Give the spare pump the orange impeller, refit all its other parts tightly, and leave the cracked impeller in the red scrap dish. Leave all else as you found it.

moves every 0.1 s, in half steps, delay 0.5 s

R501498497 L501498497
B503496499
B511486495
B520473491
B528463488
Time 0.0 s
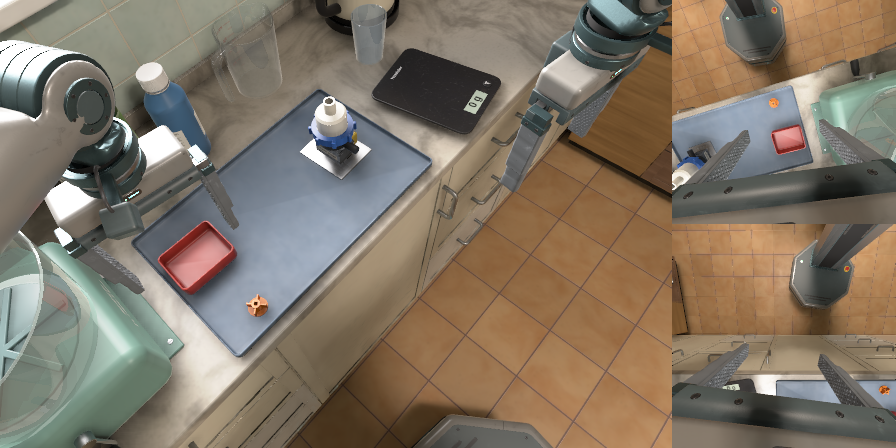C560 R561628345500600500422500438128e642573366 L441626312500600500422500438128e421562229

B531458486
B530459486
B524467489
B515480493
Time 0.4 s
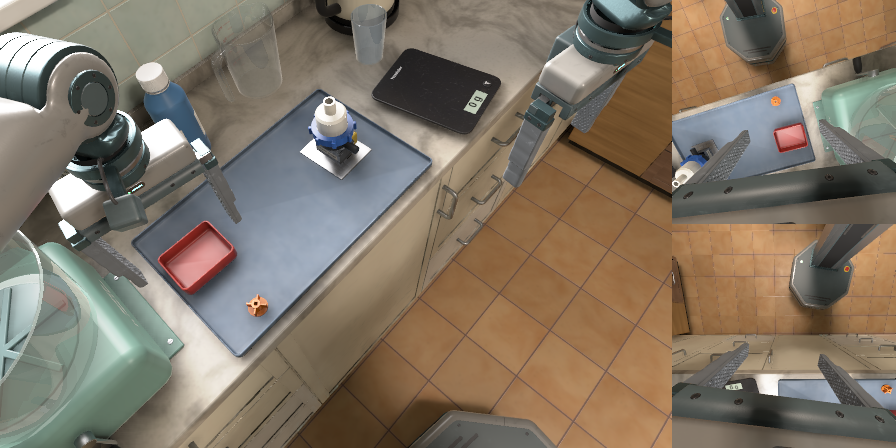C560 R562627347500600501421501439128e643573369 L442625316500600501421501439128e422562233

hold
hold
hold
hold
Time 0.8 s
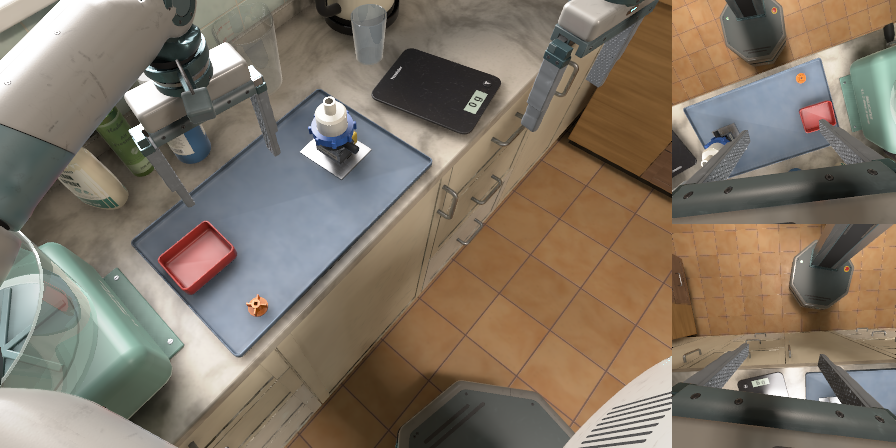C560 R576629374500600499418499442128e657573389 L455626348500600499418499442128e430562264

hold
hold
hold
hold
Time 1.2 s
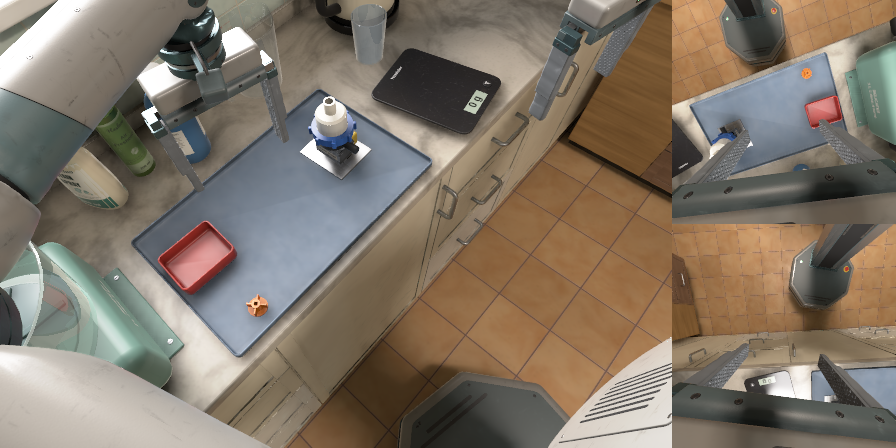C560 R576627372500600500418500442128e658573391 L454625346500600500418500442128e430562265

hold
hold
hold
hold
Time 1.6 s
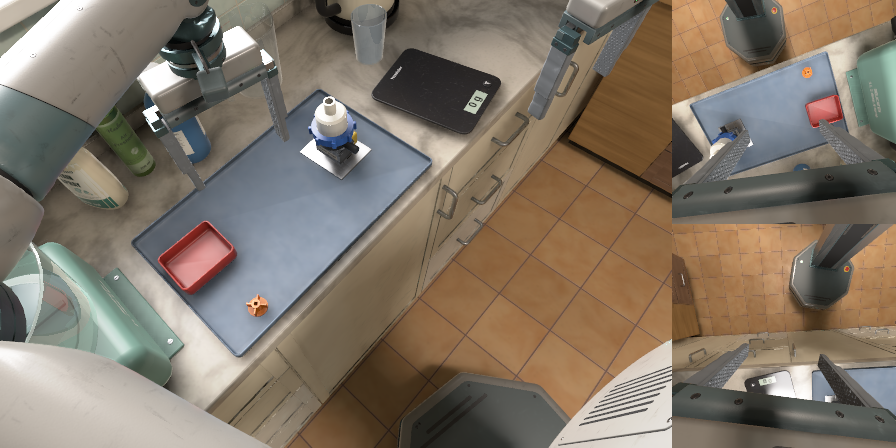C560 R577628375500600499418500443128e659574391 L455626349500600499418500443128e430562267

hold
R492508493497500504500 L502498499500506500500
R482520487493502508500 L504500503500514500500
R464540478486504516500 L508502507500526500500
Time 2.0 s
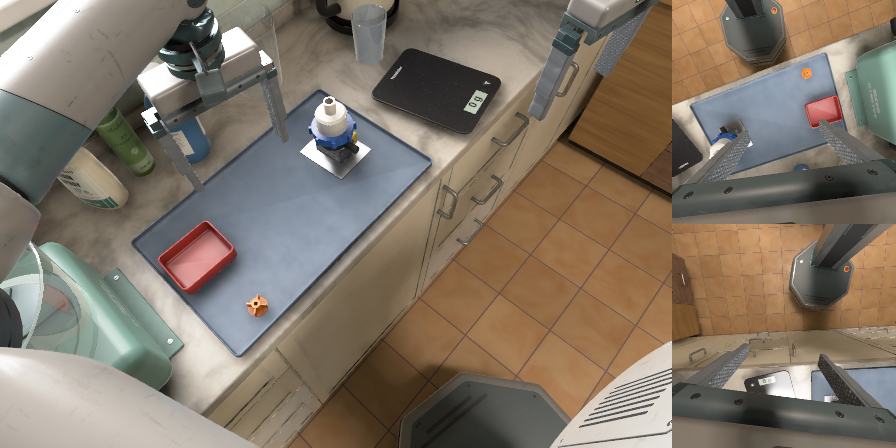C560 R576628374500600500418500443128e658573391 L455626348500600500418500443128e430562266

R447558471478506523500 L512504514500540500500
R430572462470508529500 L515506519500550500500
R422578455466510534500 L517506523500558500500
R418576451465512536500e513566502 L519506524502562499500
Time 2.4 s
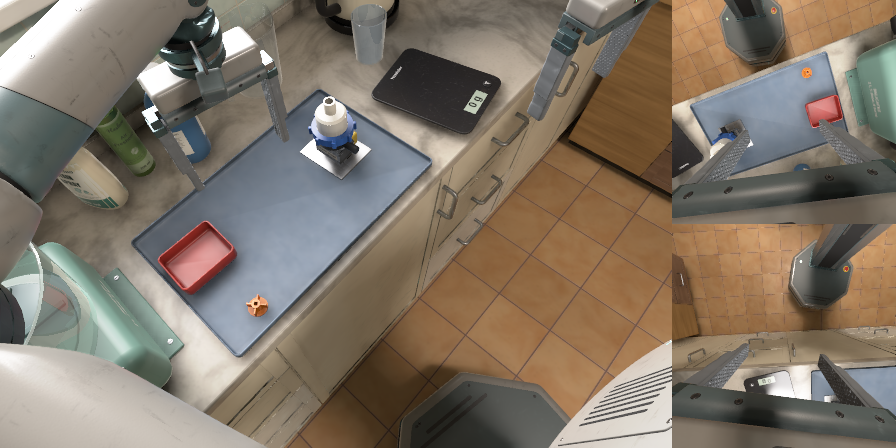C560 R576629374499600499418499443128e658574391 L455626348500600500417500444128e430562267

R417570449464514539500 L519506524502564499500e512514532
R419560450464518539500 L519508524500564500500e515510533
R420552451464520539500 L519506524500564500500
R424544454465522536500 L519506524500564500500
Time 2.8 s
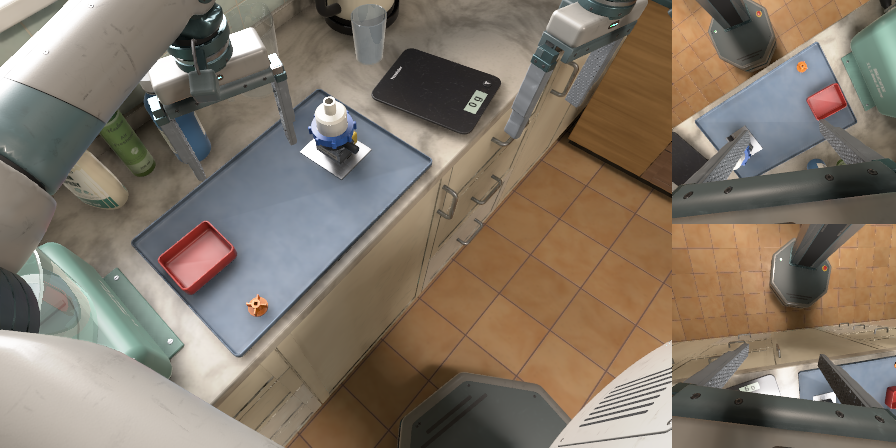C560 R567638369487598487417482447128e659580392 L457627351500600499407500463128e431563269

R426538458465522536500 L519506524500564500500
R428528461464524535500 L517506525502564499500
R430522465464526535500 L517508523502564499500
R432514470465528532500 L519508524502566499500e516512530
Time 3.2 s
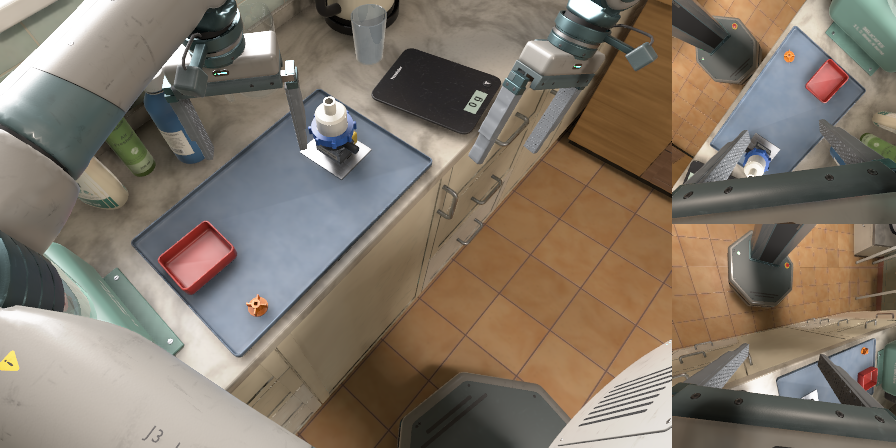C560 R552651361463587468421453462128e662593392 L460628356500600499400500502128e433566275

R434508473465530532500 L517506525501564502500
R438502481464532530500 L519506524501564502500
R441498486464532530500 L519508524501564502500
R443492491463534528500 L518508522502564499500
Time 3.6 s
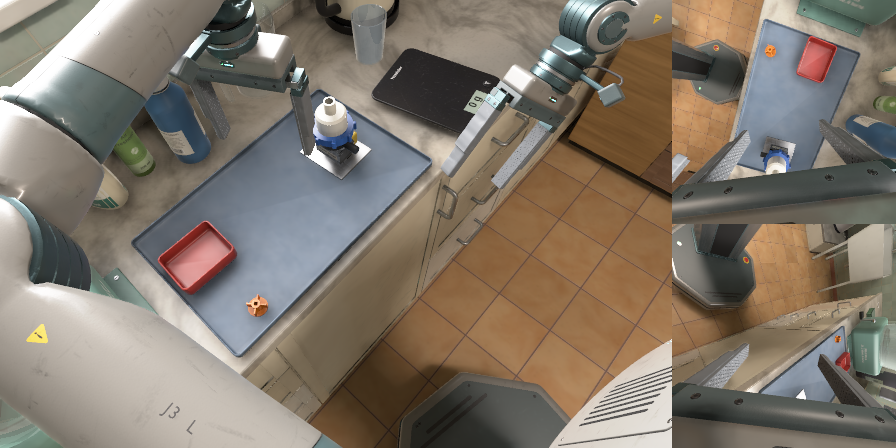C560 R541656355443571458428433483128e663604391 L463629360501600499407501538128e436568280

R446490497462534527500 L517508525502564499500
R449486502461536525500 L517506523500564500500
R451486510461536525500 L517506525500564500500e523510531
R454484515460538523500 L519506524500566500500
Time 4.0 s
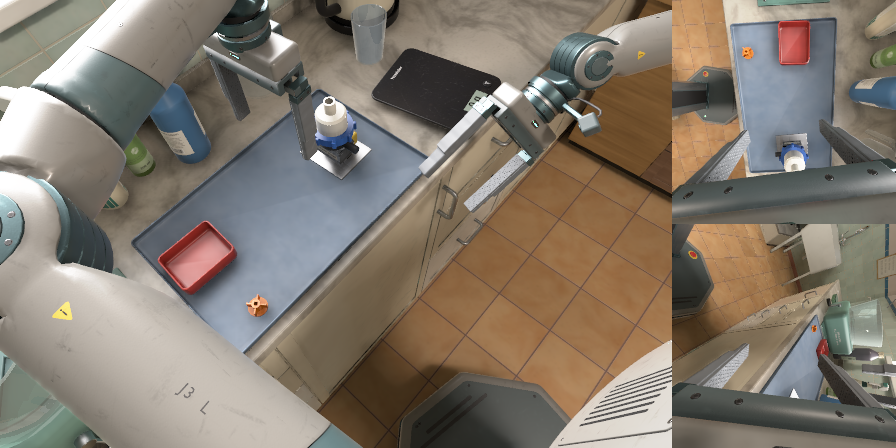C560 R530658351426551457440420509128e664613389 L466631365500600500427500568128e438569284

R455484521459538521500 L519506524500566500500
R458484527458540520500 L518506522502564499500
R460486532457540518500 L517506523502564499500
R463490537456540516500 L517506523502564499500
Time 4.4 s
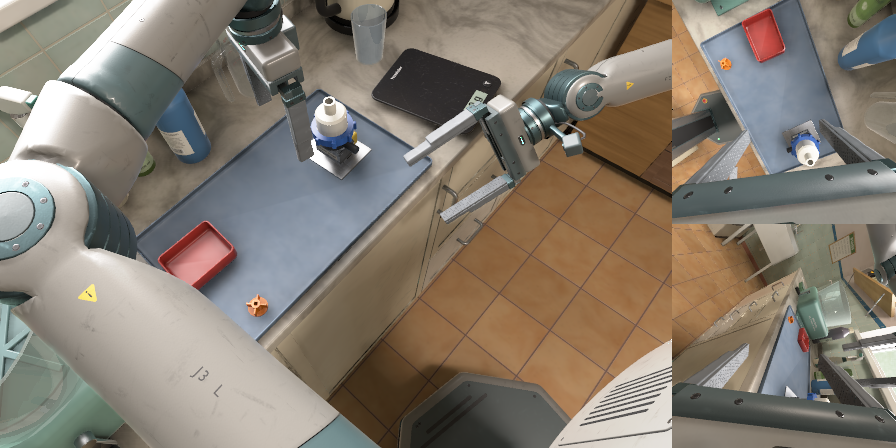C560 R522656352412531464456418537128e664621387 L469632369500600499456501590128e441572289

R466494543456542514500 L517506525500564500500e526512532
R468500546455542512500 L519508524501564502500e526510532
R470506550454542511500 L519508524501564502500e526506529
R472512551453542509500 L519508524502564499500
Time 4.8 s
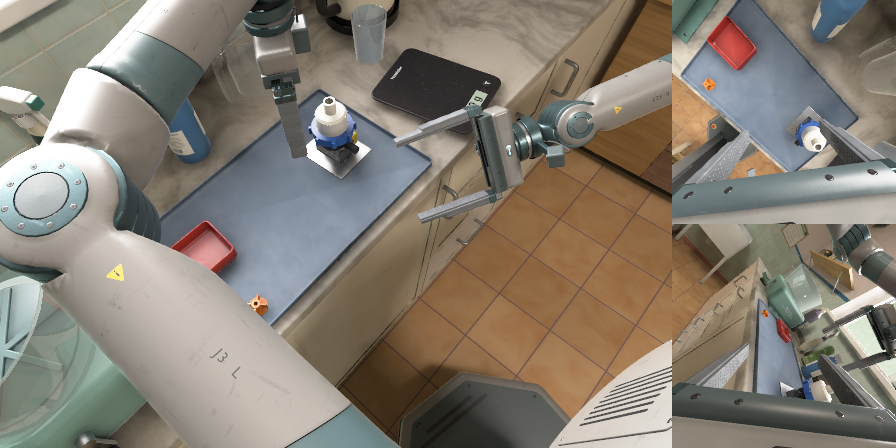C560 R515654356403513479476426563128e659621389 L472633373500600499490501600128e444574293

R472516551452542507500 L517506523502564499500
R473520548453542504500 L517506523502564499500
R472524546454542502500 L517506523500564500500
R473528543455542501500 L517506525500566500500
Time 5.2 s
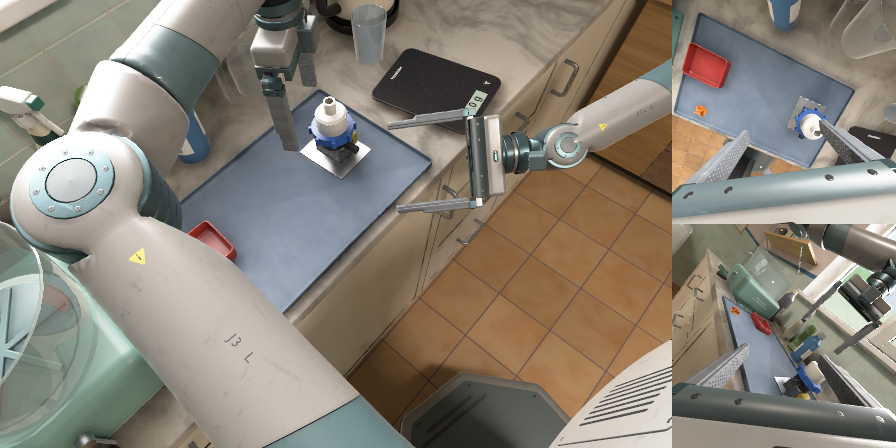C560 R509654364400503499498444583128e654626389 L475635378500600499526501596128e448575297

R475534538456542498500 L519506524500566500500
R476538533457540495500 L519506524502564499500e529504525
R478538527460540492471 L518506522503564501482e527506526
R481536524462540488500 L517506523503564501500e528504524
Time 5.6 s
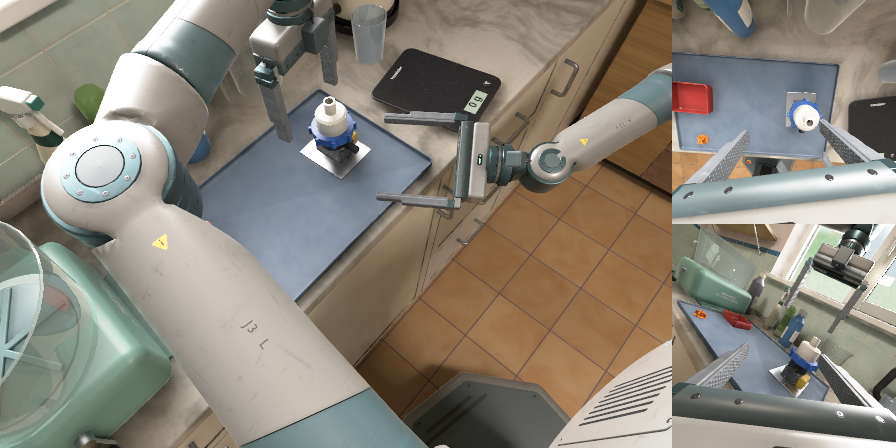C560 R505657372402502522520468593128e647634389 L478636382500600499559500581128e451577301

R483530520468540485500 L519506524502564499500
R489524517474538484500 L517506523500560500500
R493516513481534485500 L515504519500554500500
R498508510489526488500 L512504514501544502500
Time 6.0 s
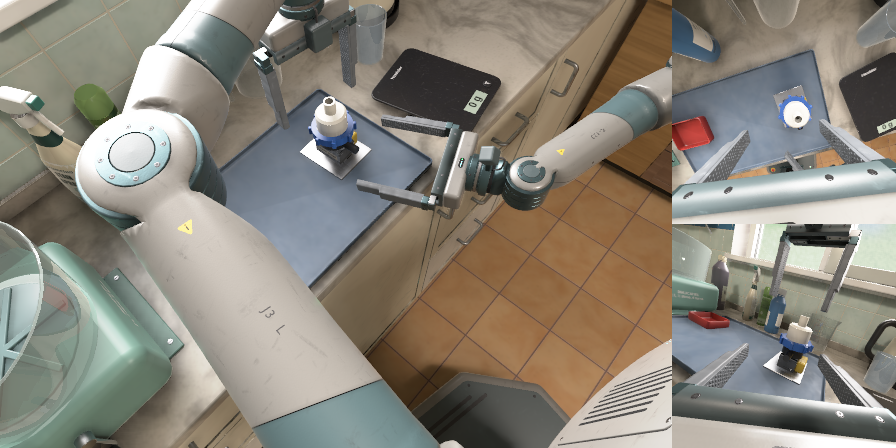C560 R501662378409510539538488592128e639639388 L481637386500600499581500558127e455578305

R500502504494518489500 L509502509501532502500
R501498502
R500496500498506496500 L503498501502508499500
hold
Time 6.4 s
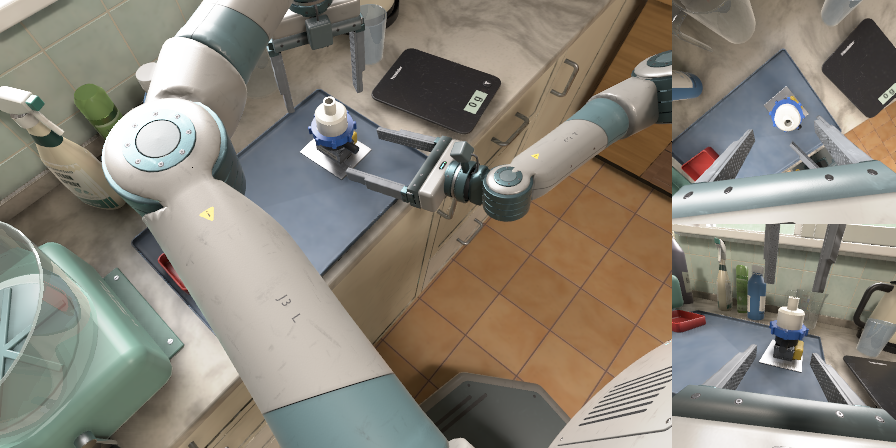C560 R499667382420525555556500583099e627643388 L483639390500600499596500527110e459579308

hold
hold
L500498496500500500500
hold
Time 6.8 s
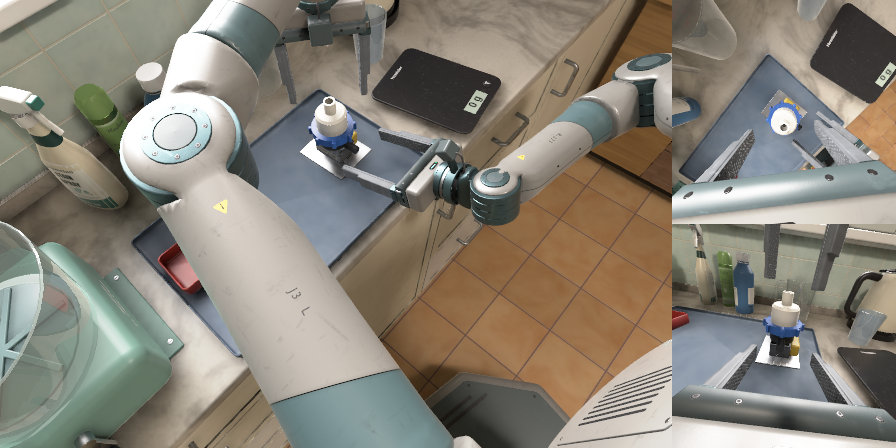C560 R499668383427531561565500576099e619644388 L485639392499600500600501509110e462579310

hold
R500496496 L501498493
hold
L501496493
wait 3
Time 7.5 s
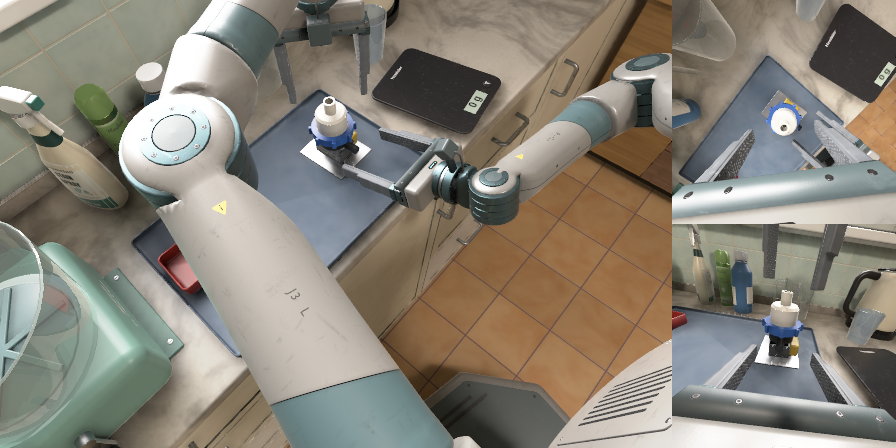C560 R499668383428531562565500576099e618644388 L485639392500600500600500509110e461580310

R494500501 L501508497500502500500
R488504506501500502493 L501520497500502500495
R474510518 L499542498500504500500
R463516528 L499560498
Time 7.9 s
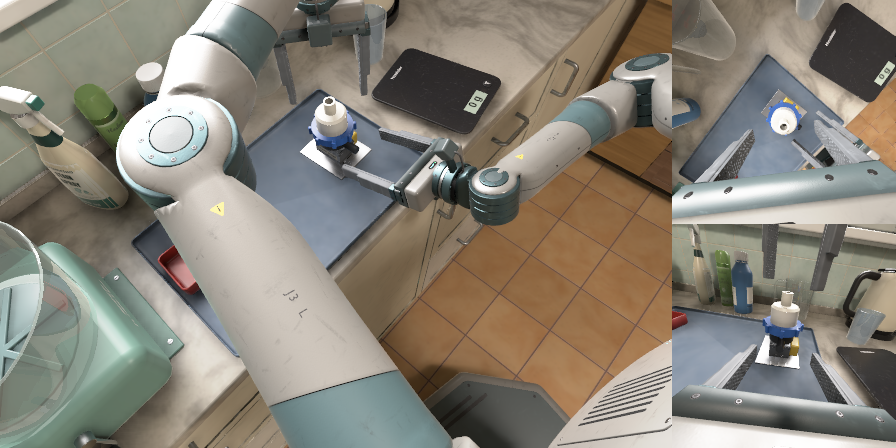C560 R499667383428531562565500576099e618644388 L485639392500600500600500509110e461580310

R453520536 L499574498500504500500e500540504
R449520540 L499580498
R452518538 L501574497
R460514532 L500564496
R471510522 L502548495
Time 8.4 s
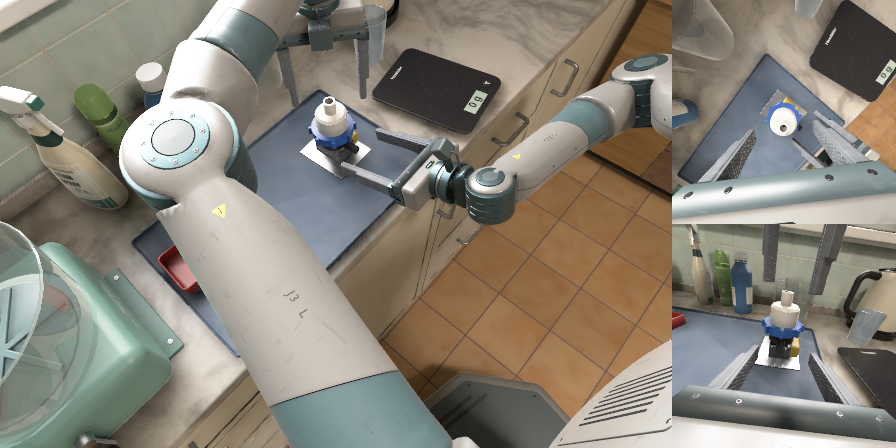C560 R497668384428531562565500576092e617644387 L485642392500600500600500508105e461581310

R480506513 L501532497
L501516497
hold
hold
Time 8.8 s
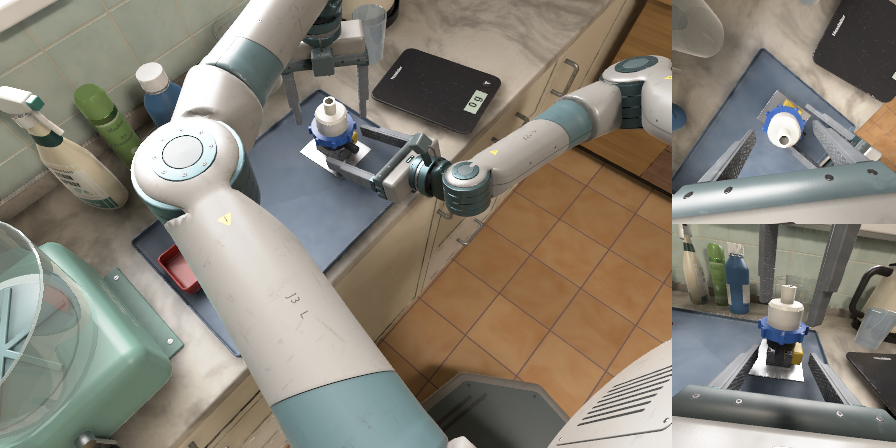C560 R488672392428531562565500576092e612644387 L485656392500600500600500506105e460589310

hold
R499498498502502499460 L500498496500500500460
R499498498502502499460 L500498496500500500460
R499498498500500500460 L501498497500500500460
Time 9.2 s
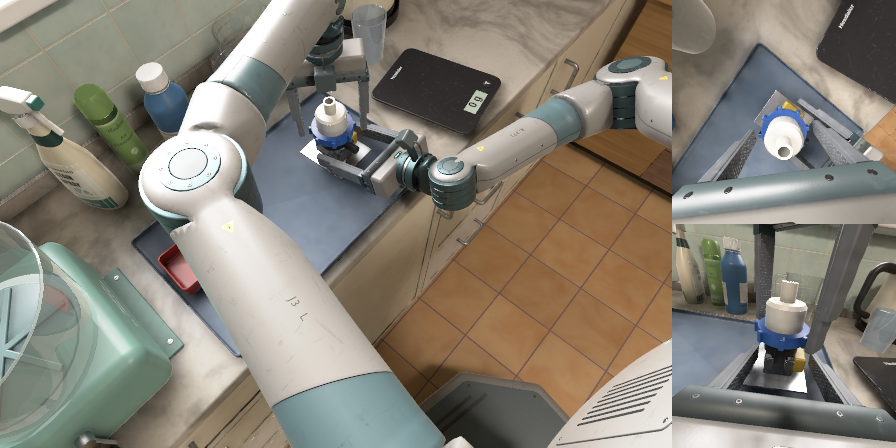C560 R485673394428531562565500576092e611644387 L485661392500600500600500506105e460592310

R500498496500500500490 L502498499500500500490
R500498496500500500490 L502498499500500500490
R500498496500500500490 L502498499500500500490
hold
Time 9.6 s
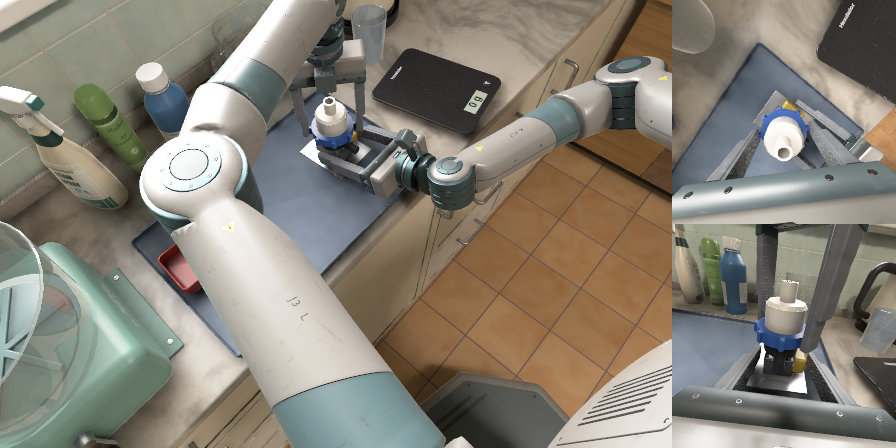C560 R485673395428531562566500576069e611644387 L485661392500600500600500506090e460592310

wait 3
L503498496500484500500
L503498496500462500500
L504498498500422500500
L502498499500388500500e506500503
L502498499500366500500
L502498499500356500500
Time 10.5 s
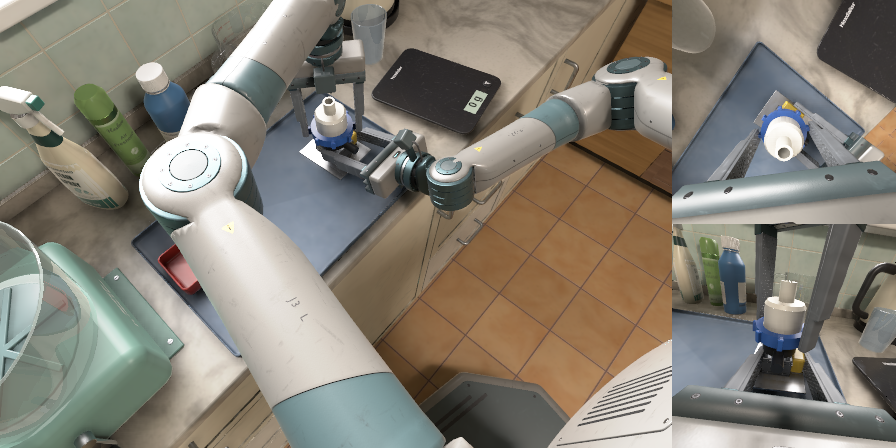C560 R485673395428531563566500575066e610644387 L484661392500600500600500506089e460592310

Re497500499 L501498497500354500500e506498503
L501498497500352500500
L501498497500352500500
Re496500500 L501498497500352500500e506498503
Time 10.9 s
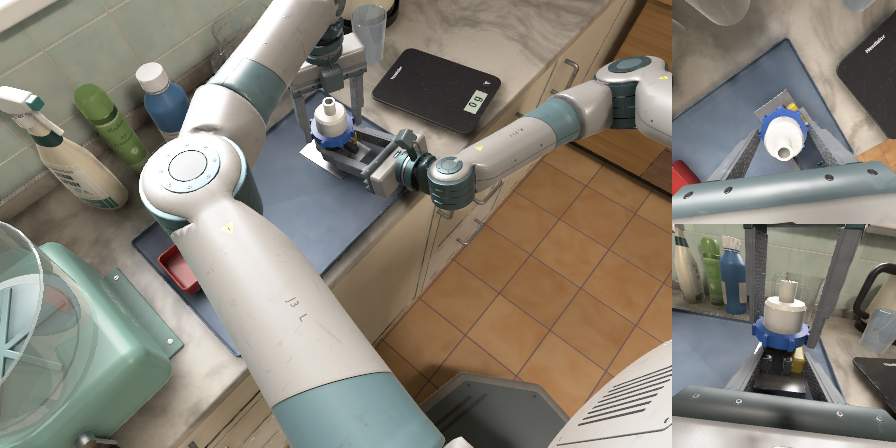C560 R485673395428531562565500576066e611644387 L485661392500600500589500546089e460592310

L501498497500354500500
L501498497500354500500
L501498497500354500500e507498505
L501498497500352500500
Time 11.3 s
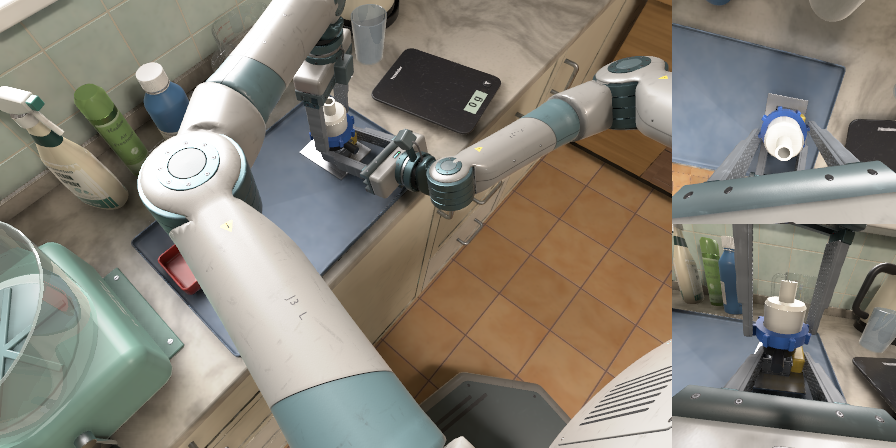C560 R485673395428530563566500575066e611644387 L485661392500600500527500596089e460591310

L501498497500352500500
L501498497500354500500
L501498497500354500500e506496503
L501498497500354500500
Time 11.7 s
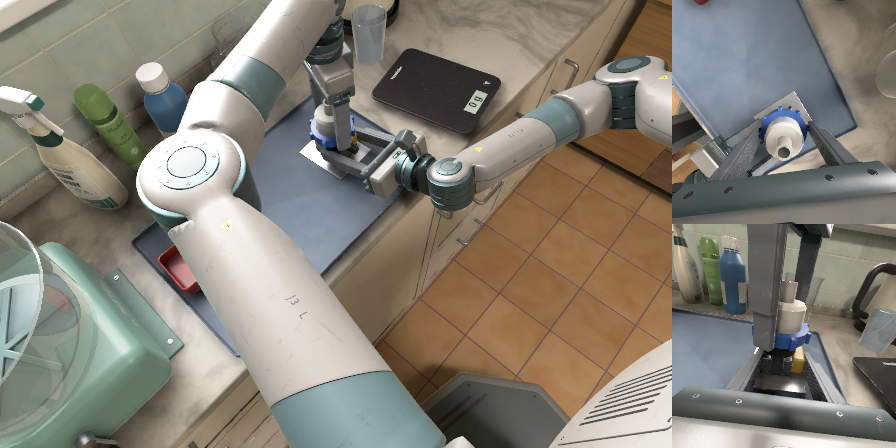C560 R485673395428531563566500575066e610644387 L485661392500600500440500580089e460591310

L503498496500352500500
L503498496500352500500
L503498496500354500500e507498505
L503498496500354500500
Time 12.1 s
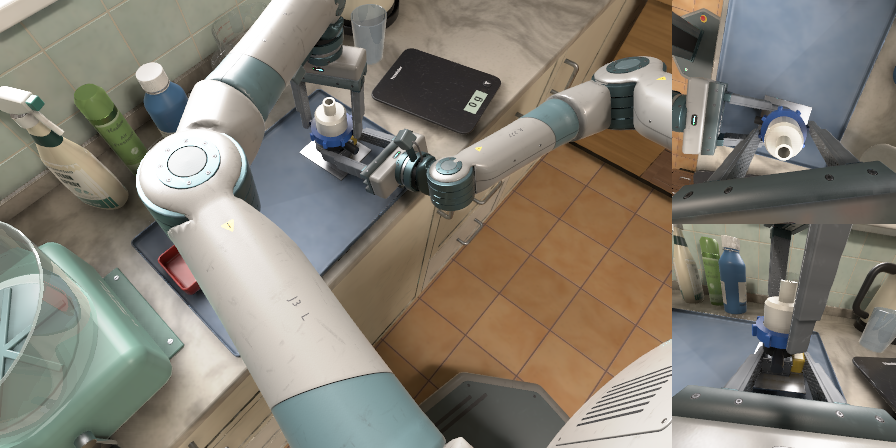C560 R485673395428531563566500575066e610644387 L485661392500600500402500521089e460591310

L503498496500354500500
L503498496500352500500e507498505
L503498496499352498500
L504498498500354500500
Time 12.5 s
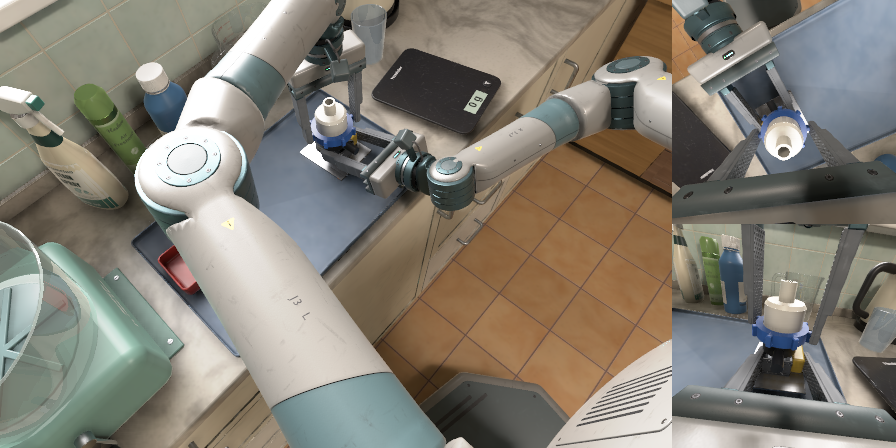C560 R485673394428531563566500575066e610644387 L484661392500600500418500443089e460590310

L504498498502354499500e506494503
L504498498502358499500
L504498498502382499500
L502498499502412499500
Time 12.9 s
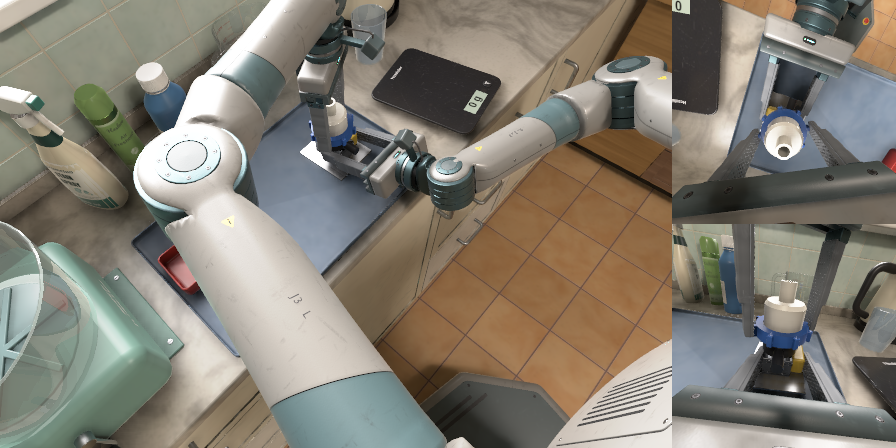C560 R485673394429531563566500575066e610644387 L484661392499600500485500401089e460589310

L502500499502448499500
L502500499502474499515
hold
hold
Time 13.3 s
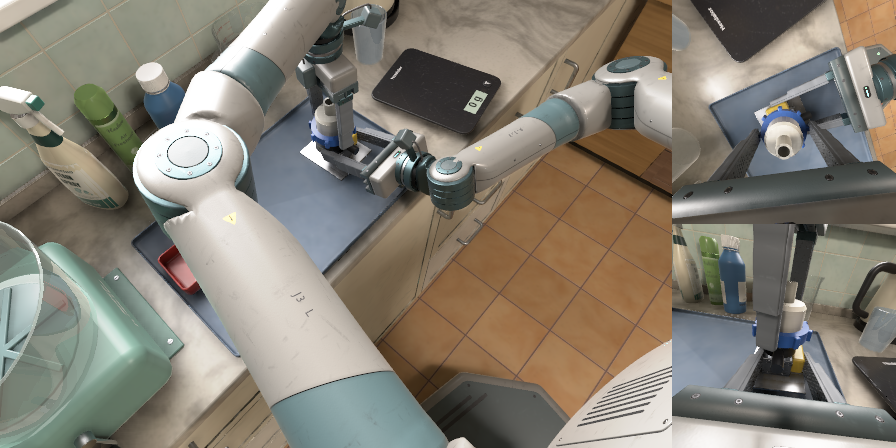C560 R485673395429531563566500575066e610644387 L484660392499600500561500420089e460587310

hold
L500496496500500500500
hold
hold
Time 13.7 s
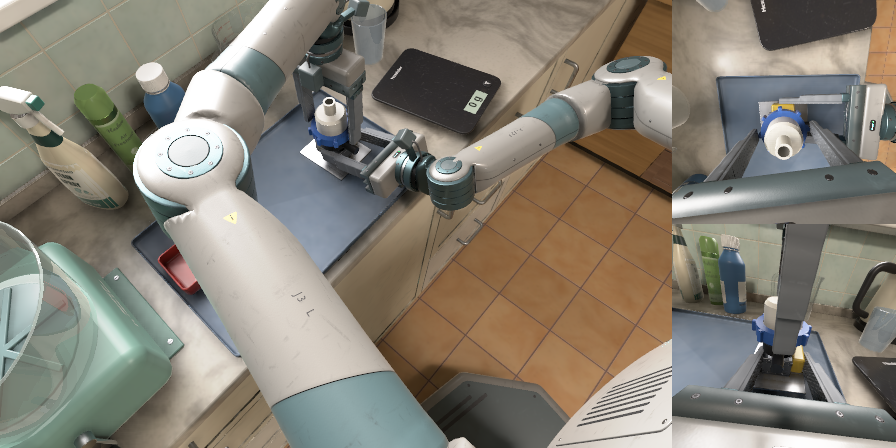C560 R485673395429531563566500575066e610644387 L485661392500600500582500442105e460587310

hold
L499498498500516500500
L499498498500538500500
L501498497500574500500
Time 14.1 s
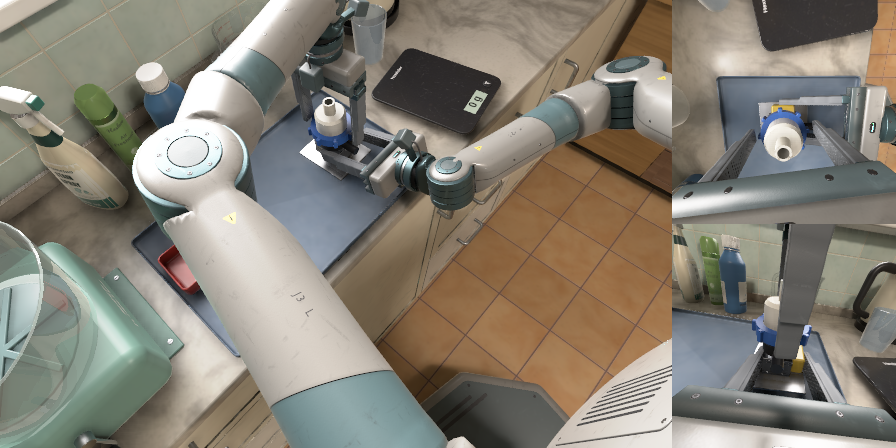C560 R485673394428531563566500575066e610644387 L485661392500600500582500443104e460587310

L501498497500606500500
L501498497500628500500e503510501
L501498497500638500500
L500498496500642500500
L500500496500644500500e503508501
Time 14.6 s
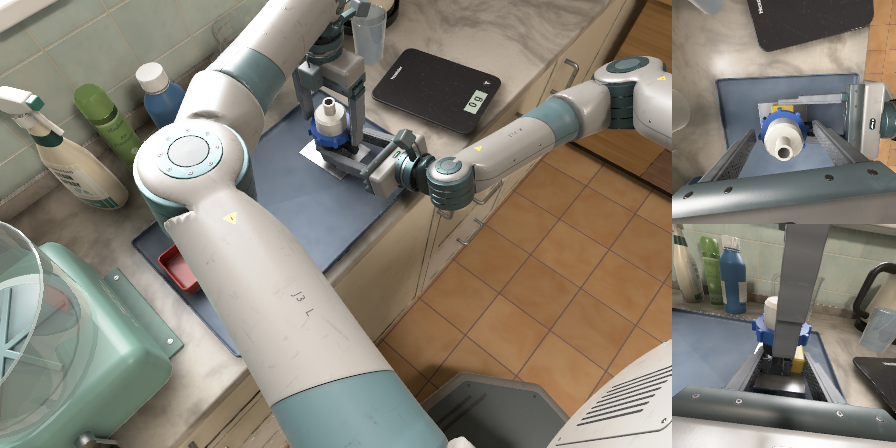C560 R485673394428531562566500575066e610644387 L485661392500600500575500434104e460588310

L501498497500644500500
L501498497500644500500
L501496497500644500500e506504503
L501498497500644500500
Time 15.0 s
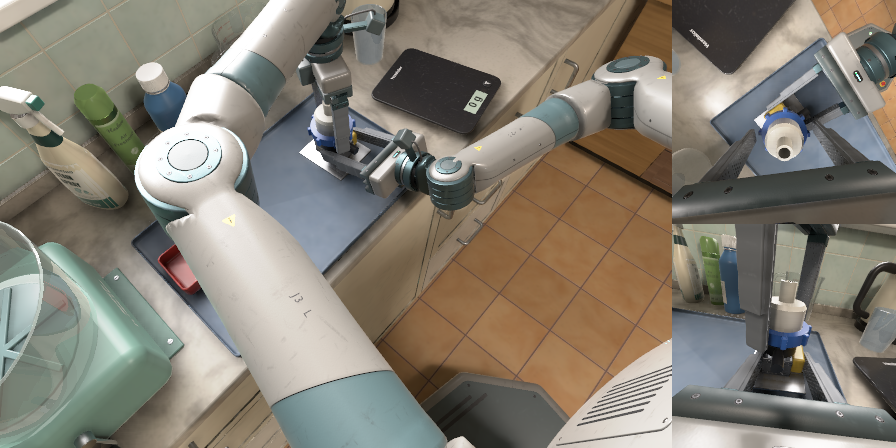C560 R485673394428531563566500575066e610644387 L485660392500600500525500403104e460589310

L499498498500644500500
L499498498500644500500e505506504
L501498497500644500500
L500498496500642500500
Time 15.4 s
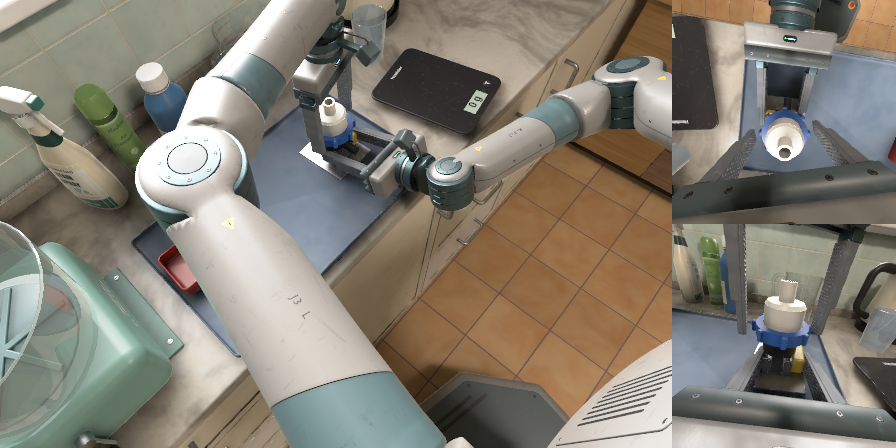C560 R485673394428531563566500575066e610644387 L485661392500600500440500420104e460590310

L502500495500642500500
L501500497500644500500e505504502
L501498497500644500500
L499496498500644500500
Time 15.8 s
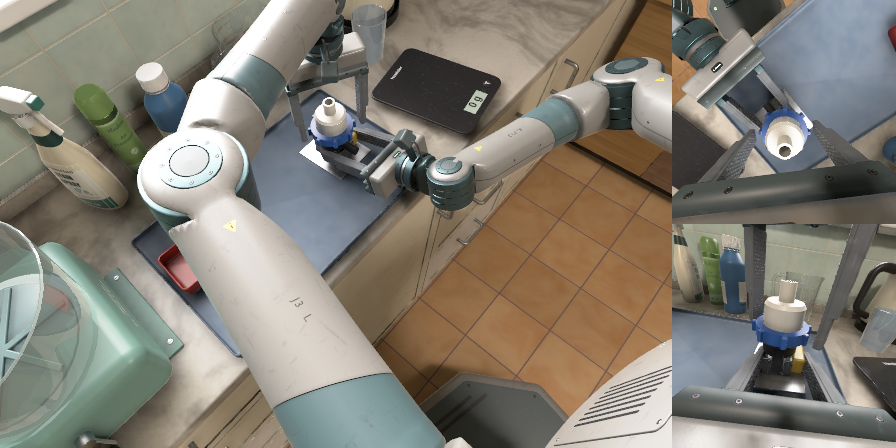C560 R485673394428531562566500575066e610645387 L485661392500600500402500478104e460590310

L501496497502644499500
L501498497502644499500e505504504
L500500496500644500500
L500498496500644500500
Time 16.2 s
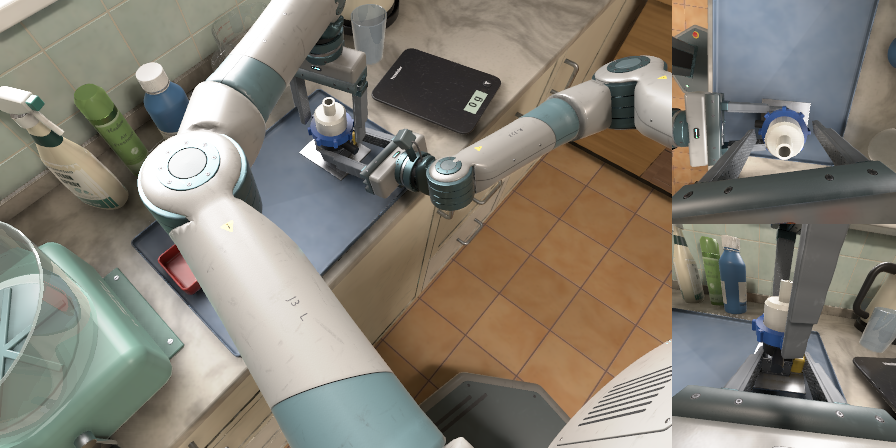C560 R485673395428531563566500575066e610644387 L485661392500600500416500554104e460591310

L501496497500644500500
L501498497502644499500e502504504
L501498497502644499500
L501498497502638499500
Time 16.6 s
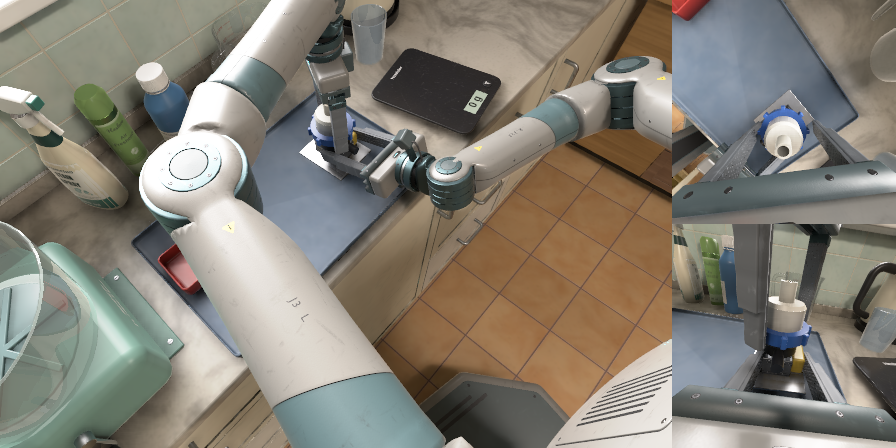C560 R485673394428531562566500575066e610644387 L485661392500600500481500598104e460592310

L501500497500616500500
L499498498501586502500
L499498498500552500500
hold
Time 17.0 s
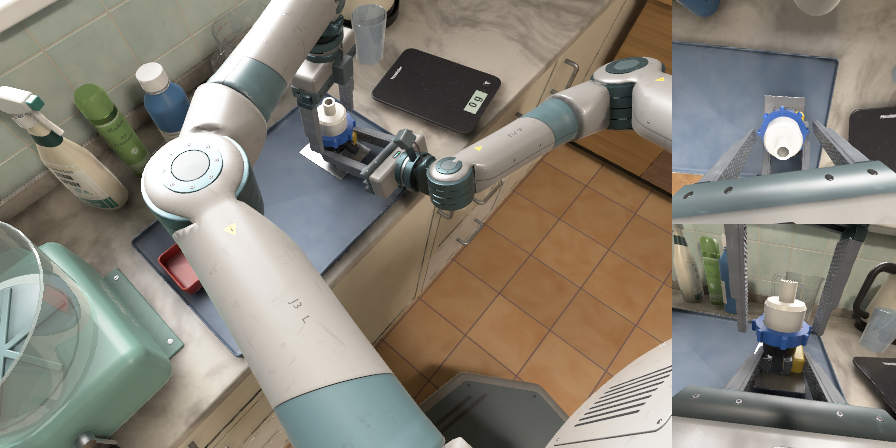C560 R485673395428531562566500575066e610644387 L485660392500600499565500576104e460592310

hold
hold
hold
L501498497501500502460
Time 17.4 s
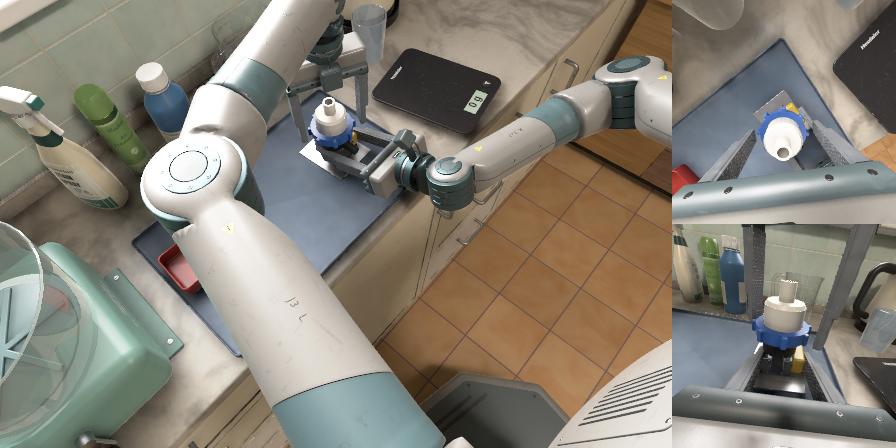C560 R485673395428531562566500575066e610644387 L485661392500600500596500528104e460593310

L501498497501500502460
L501498497500500500460
L503498496500500500490
L503498496500500500490
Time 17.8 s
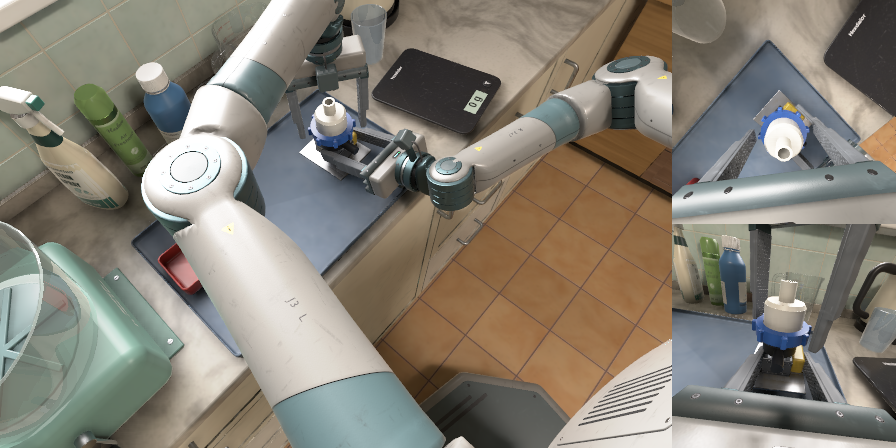C560 R485673394428531563566500575066e610644387 L485661392500600499598500517104e460593310

L503498496500500500490
hold
hold
hold
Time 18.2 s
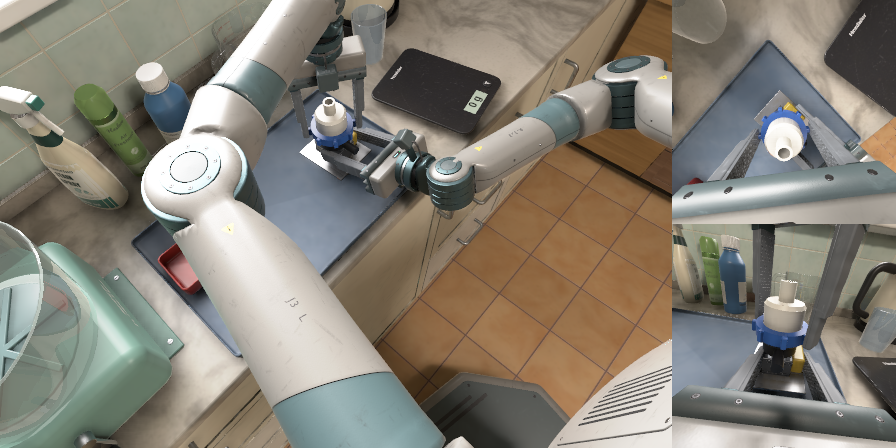C560 R485673395428531563566500575066e610644387 L484661392500600500598500517089e460593310

hold
L501498497500482500500
L501498497500462500500
L501498497500426500500
L503498496500394500500
L503498496500372500500e504502503
L503496496500360500500
L503496496500358500500
L503496496500356500500e505500504
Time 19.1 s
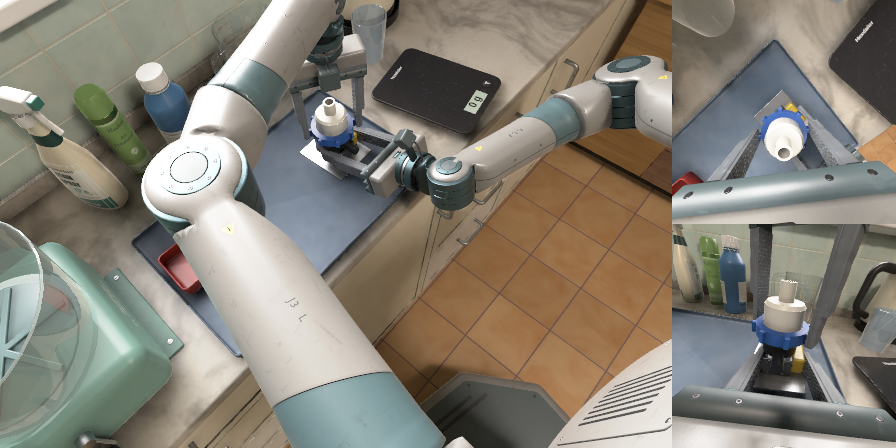C560 R485673394429531563566500575066e610644387 L485661392500600499596500529089e460593310

L503498496500356500500
L504498498500356500500
Re496502500 L502498499500356500500e506500503
L502498499500356500500
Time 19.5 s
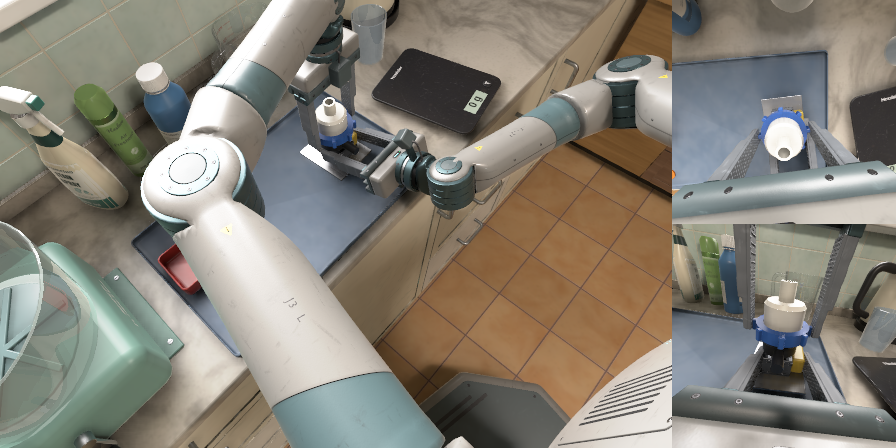C560 R485673394429531563566500575066e610643387 L484660392500600500547500588089e460593310

L502498499500356500500
Re496502500 L502498499500356500500e505500504
R498498496501498502500 L502498499500356500500
L502498499500356500500
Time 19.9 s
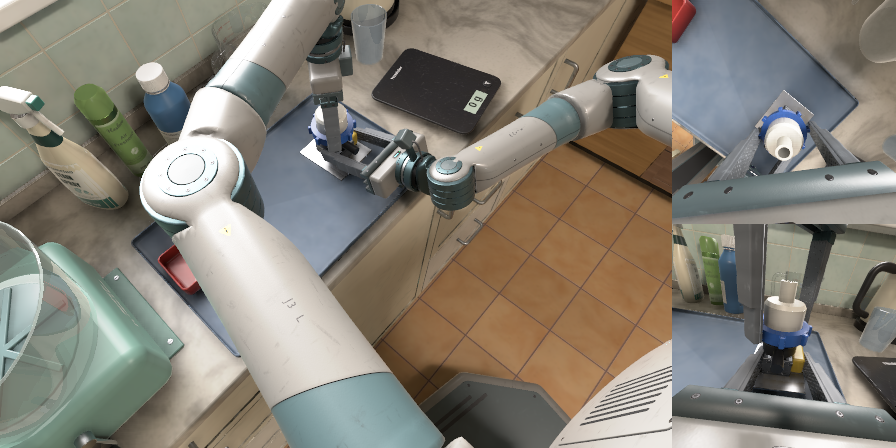C560 R485673394429531563566500575066e611643387 L485660392500600500479500598089e459593310

L501498497500356500500e505502504
L501498497500356500500
Re502498499 L501498497502356499500e504498503
L501496497502356499500
